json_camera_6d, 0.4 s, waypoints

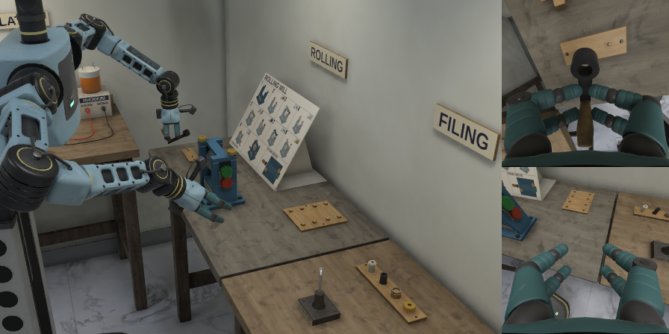R -86 99 1414, 61 37 70, 61 34 -71, 47, tips 19 -31 131, 19 32 131, -19 31 131, -19 -31 131. L -281 -96 2076, 1 87 50, 14 50 -86, 6, tips 19 11 108, 19 -12 108, -19 -14 109, -19 14 108. Base. Camera 1681, 0 -90 -44
{"right": {"position": [-0.086, 0.099, 1.414], "rotation": [0.506, -0.862, 0.019, 0.610, 0.342, -0.715], "gripper": 0.047, "thumb": [0.019, -0.031, 0.131], "index": [0.019, 0.032, 0.131], "middle": [-0.019, 0.031, 0.131], "ring": [-0.019, -0.031, 0.131]}, "left": {"position": [-0.281, -0.096, 2.076], "rotation": [0.990, -0.075, 0.117, 0.139, 0.496, -0.857], "gripper": 0.006, "thumb": [0.019, 0.011, 0.108], "index": [0.019, -0.012, 0.108], "middle": [-0.019, -0.014, 0.109], "ring": [-0.019, 0.014, 0.108]}, "base": [0.000, 0.000, 0.000]}

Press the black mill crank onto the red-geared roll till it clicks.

{"right": {"position": [-0.086, 0.099, 1.414], "rotation": [0.506, -0.862, 0.017, 0.610, 0.344, -0.714], "gripper": 0.047, "thumb": [0.019, -0.032, 0.131], "index": [0.019, 0.032, 0.131], "middle": [-0.019, 0.031, 0.131], "ring": [-0.019, -0.031, 0.131]}, "left": {"position": [-0.265, -0.096, 2.057], "rotation": [0.780, -0.274, 0.562, 0.624, 0.279, -0.730], "gripper": 0.000, "thumb": [0.019, 0.009, 0.107], "index": [0.019, -0.007, 0.105], "middle": [-0.019, -0.004, 0.101], "ring": [-0.019, 0.003, 0.101]}, "base": [0.000, 0.000, 0.001]}
